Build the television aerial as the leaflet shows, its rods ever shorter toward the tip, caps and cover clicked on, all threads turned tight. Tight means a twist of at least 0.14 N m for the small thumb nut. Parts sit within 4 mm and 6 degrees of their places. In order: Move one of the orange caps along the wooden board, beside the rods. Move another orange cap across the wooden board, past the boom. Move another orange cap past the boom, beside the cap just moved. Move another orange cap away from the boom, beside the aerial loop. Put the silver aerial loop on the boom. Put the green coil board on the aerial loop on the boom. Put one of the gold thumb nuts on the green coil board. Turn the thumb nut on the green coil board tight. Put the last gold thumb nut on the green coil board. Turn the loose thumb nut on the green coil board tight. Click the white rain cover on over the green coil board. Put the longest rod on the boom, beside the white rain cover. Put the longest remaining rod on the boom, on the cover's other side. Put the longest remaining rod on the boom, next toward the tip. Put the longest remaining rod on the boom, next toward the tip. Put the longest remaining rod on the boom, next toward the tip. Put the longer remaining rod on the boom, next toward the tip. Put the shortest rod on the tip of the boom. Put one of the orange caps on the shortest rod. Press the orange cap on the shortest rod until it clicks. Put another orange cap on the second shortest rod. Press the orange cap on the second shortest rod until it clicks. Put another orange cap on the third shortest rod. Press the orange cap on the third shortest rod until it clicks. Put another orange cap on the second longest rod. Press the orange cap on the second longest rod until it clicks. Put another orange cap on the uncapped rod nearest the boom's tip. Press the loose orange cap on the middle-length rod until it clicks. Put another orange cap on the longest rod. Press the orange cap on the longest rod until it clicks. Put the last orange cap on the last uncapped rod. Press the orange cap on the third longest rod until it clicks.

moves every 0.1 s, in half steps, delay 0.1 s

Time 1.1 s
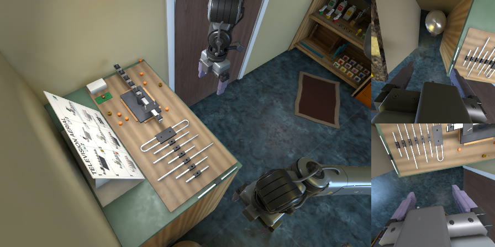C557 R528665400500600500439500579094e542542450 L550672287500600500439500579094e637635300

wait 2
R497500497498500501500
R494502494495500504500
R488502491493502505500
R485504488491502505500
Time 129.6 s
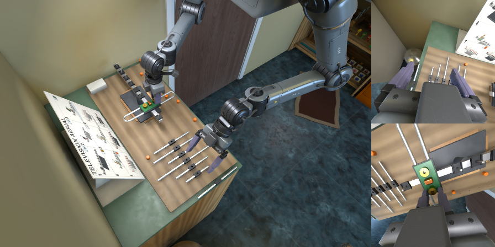C557 R473709414500600500436500577025e512653496 L517692334453576456431500573094e625640394

R493500505499398498500
R492500501499406498475
R496502500500442500500
R498500501500480500500
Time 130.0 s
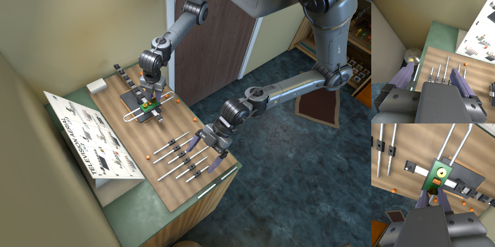C557 R472709415500600500402500522025e514653495 L517692334453576456431500573094e625640394

hold
R500500500
hold
R500500500501508502500
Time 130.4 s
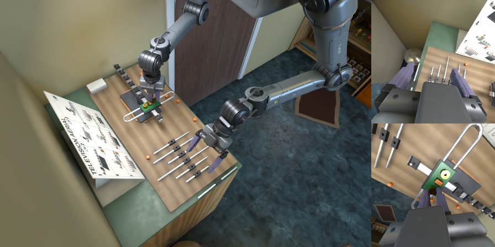C557 R471709415501600500401501513018e515653495 L517692334453576456431500573094e625640394

R502502499501544502500
R506502498500582500500
R507502495500600500500
R507502495500604500500
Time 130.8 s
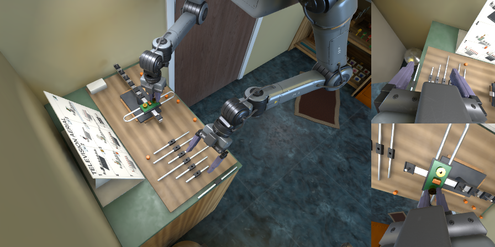C557 R472709415500600500415500552018e513653496 L517692334453577456431500573094e625640394

R504502494498604501500
R503500492500604500500
R501500493500604500500
R500500491500596500500
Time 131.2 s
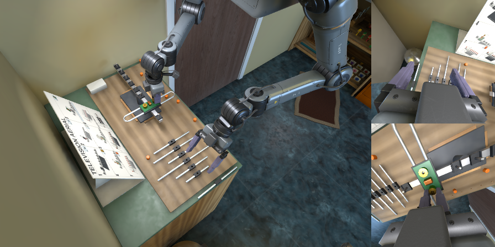C557 R474709413500600500477500597017e510653495 L517692334453576456431500573094e625640394

R500500496500558500500
R499500498498520501500
hold
hold
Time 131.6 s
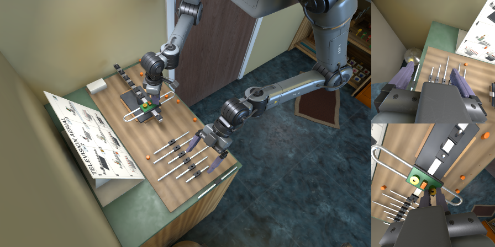C557 R474709412500600500514500599017e509653493 L517692334453576456431500573094e625640394

R500500500500498500510
R500500500500498500508
hold
hold
hold
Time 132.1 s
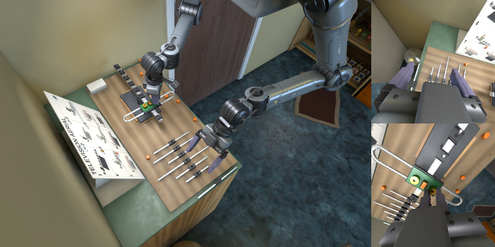C557 R474709412500600500513500599017e509653493 L517692334453576456431500573094e625640394

hold
hold
hold
R499500503500478500500
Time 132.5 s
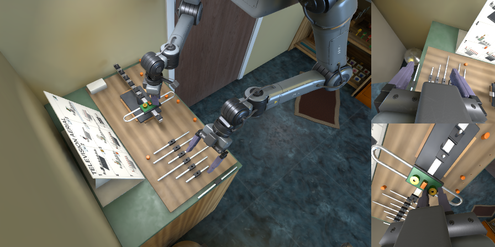C557 R474709412500600500513500599025e509653493 L517692334453576456431500573094e625640394

R498500505500436500500
R500500509500406500500
R500500509500398500500
R495500509500398500500
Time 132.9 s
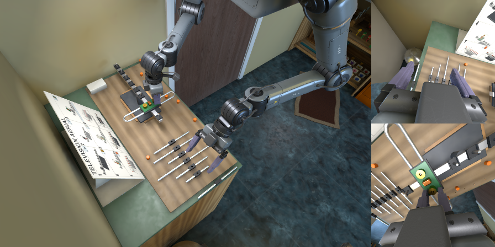C557 R473709414500600500453500588025e511653496 L517692335453577456431500573094e625640394

R493500505500398500500
R493500503500398500500
R493500503500398500500
R494500502500422500475
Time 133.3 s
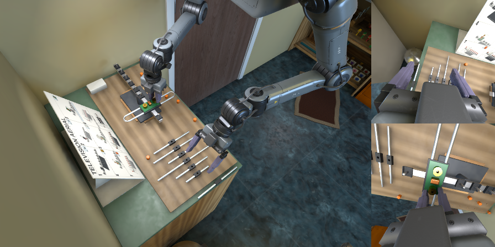C557 R472709415500600500408500538025e513653496 L517692334453576456431500573094e625640394

R496502502500464500500
hold
R500500500500500500500
hold
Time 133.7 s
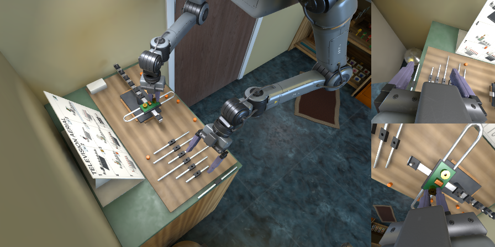C557 R472709415500600500401500513018e514653495 L517692334453576456431500573094e625640394

hold
R502500499500524500500
R504500498500566500500
R506500498500594500500
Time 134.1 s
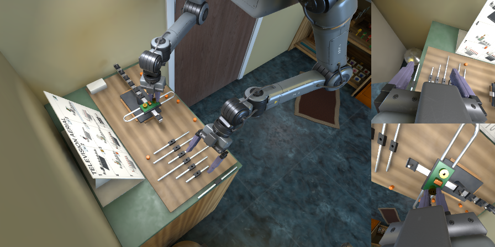C557 R472709415500600500407500536017e514653496 L517692334453576456431500573094e625640394

R507500495500602500500
R504500494500602500500
R503500492500602500500
R501500493500602500500
